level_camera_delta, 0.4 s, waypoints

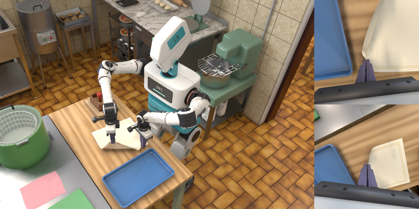R -210 1292 1039, 0 100 0, -9 0 100, 2. L -37 1393 1088, 0 100 0, -61 0 80, 2. Base. Camera 2266, 2 69 72, 100 -4 0

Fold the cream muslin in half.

R497501500500498500498 L496497505500501500498 B500500500
